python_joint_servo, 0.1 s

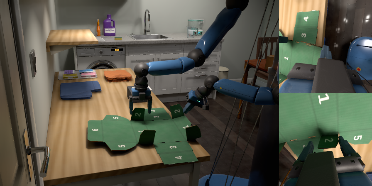R joints -11 32 58 0 -89 -79, 616 -117 61, 1 0 -100, 100 -1 1, 86. L joints -49 -9 103 -1 -60 -48, 366 -105 52, 39 -42 -82, -90 2 -43, 0. Torso joints 746. Base. Camera 880 1118 626, -19 -92 -34, -98 20 1
right.servo_j([-0.184, 0.561, 1.008, -0.002, -1.555, -1.377])
right.gripper.move(0.086)
left.servo_j([-0.848, -0.150, 1.804, -0.010, -1.042, -0.840])
left.gripper.move(0.000)
torso.move(0.746)
base.move(0.000, 0.000, 0.000)

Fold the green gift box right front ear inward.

right.servo_j([-0.190, 0.504, 1.140, 0.000, -1.643, -1.371])
left.servo_j([-0.833, -0.144, 1.820, -0.055, -1.003, -0.862])
